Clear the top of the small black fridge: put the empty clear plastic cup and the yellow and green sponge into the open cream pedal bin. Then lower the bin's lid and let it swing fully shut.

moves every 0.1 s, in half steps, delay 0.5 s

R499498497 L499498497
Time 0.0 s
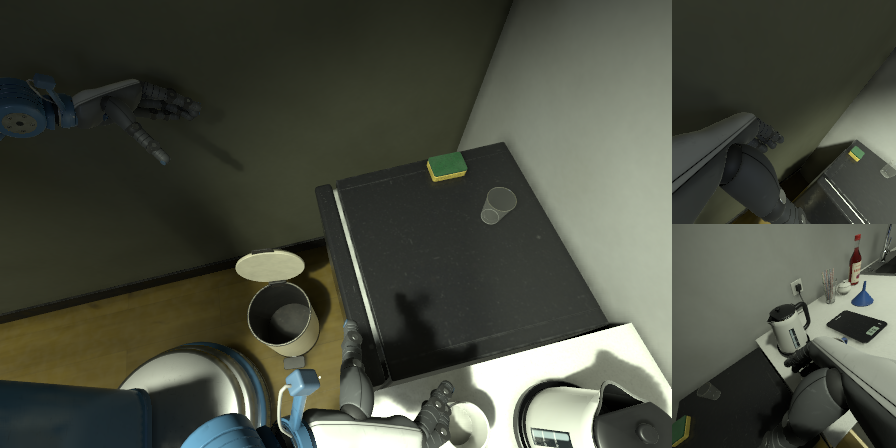C563 R514645264527565571581524447136t521485675i530648677m506649678r482650673l460647646e401624153 L402653387575562478482487402136t521515675i530352677m506351678r482350673l460353646e255600315

hold
Li501500500m501500500r500515502l500503502
Li503500500m502500500r501559491l502531509
Lm503500500r502583458l509576494
Li502499500r503567425l510584453
Lr502528437l506550436
Lr501504469l501512453
Lr501500493l500498480
R496498498 Li501501500r500500497l501499494
R478500490502506508500 L519488494502500501500t500496501i501504501m500504500r500500498l501499497
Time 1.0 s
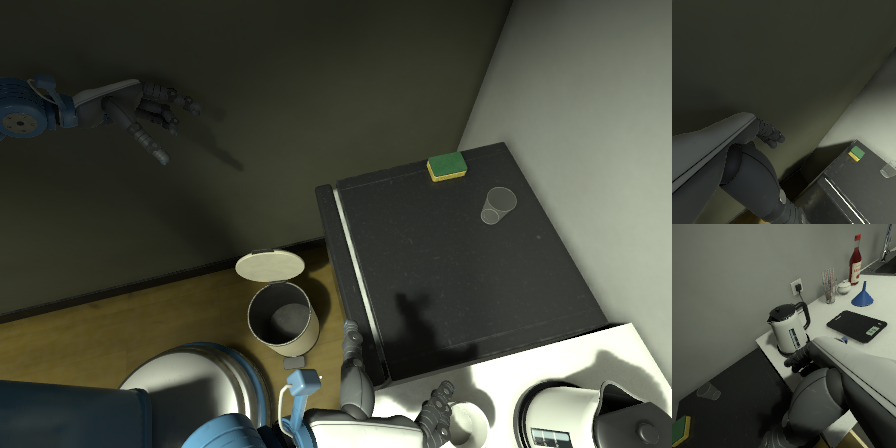C563 R514644264527565571581524447136t521485675i530648677m506649678r482650673l460647646e401624153 L402653387575562478482487402136t521516675i533351677m509351678r484439626l468434635e255600315

R449504481504514518500 L554474489506502501500t500493501i500506500m500507500
R421506473505522528500e451518514 L589462483510504503500t500491501i500505499m500510500
R404508468506528535500e443520521 L609454480511504506500t500491500i500506498m500510500
R398506465507532538500e441520529 L621450480511504506500t500490500i500507499m500510500
R397506468504532539500e442518534 L626452478511504504500t500490500m500510500
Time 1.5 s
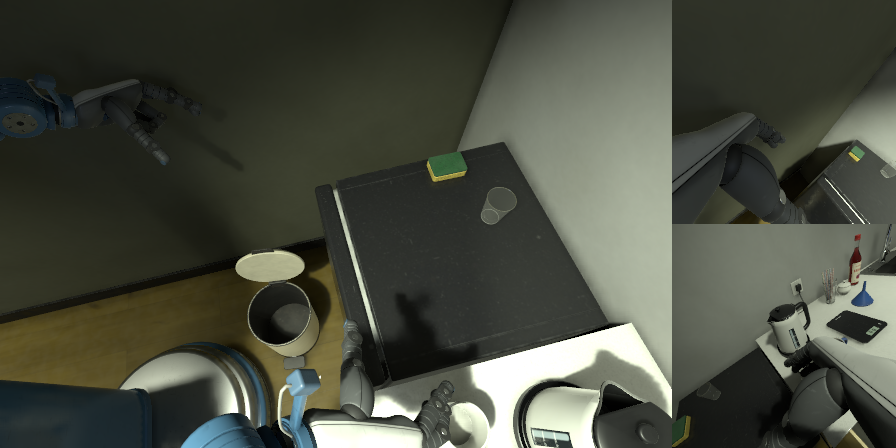C563 R514645263527565571581524447136t521485675i530648677m506649678r482650673l460647646e401624153 L403653387575562478482487402136t521516675i533356678m509351678r486443594l470445586e255600315

R404502472503528536500e462510520 L628450479511504504500t500494500i500506500m500505500
R412500477502524533500e483502502 L626450478511504506500t500499500i500502500m501500500
R425498479502520529500e485502506 L626452478511504506500t500491501i500506501m500504500r500499498l500500498
R438496484503516524500e490504506 L626452478511504504500t500498500i500502500m500502500r500499500l500500499
R457498490500510516500e500502500 L626454478511504504500t500496500i500503500m500502500
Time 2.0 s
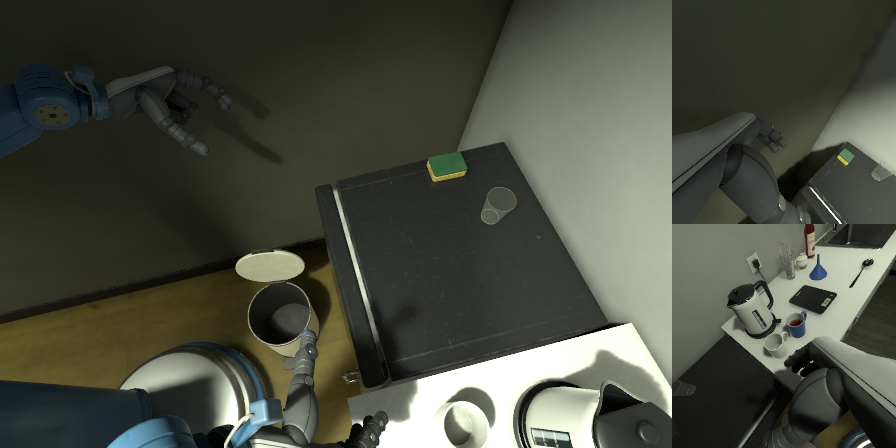C563 R492646256526568568556548432136t521484675i530648677m506649678r482650673l460647646e388628157 L429643383572566481479495402112t522500676i533367678m509367678r486443594l470445585e275615316

R481498494501504507500e506500497 L626452478511504506500t500503500i500499500r500500501l501500501
L626454478511506506500t500502500
L626454478511506506500e640494524
L624454477509504505500e637486521
L624452477509504505500e630474533
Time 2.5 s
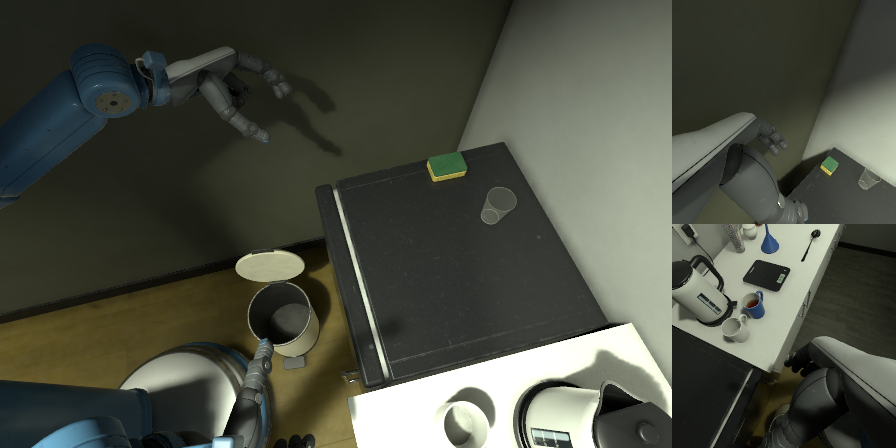C563 R472646251522572565527560425136t521484675i530648677m506649678r482650673l460647646e379630160 L464631378568571485475503403098t522492677i533374678m509373678r486442593l469445584e310628323

L624454477509506505500e627464538
L625454480509506505500e623456542
L624456477509506505500e624452527
L624454477509506505500e626446512
L625452475509506505500e622436515
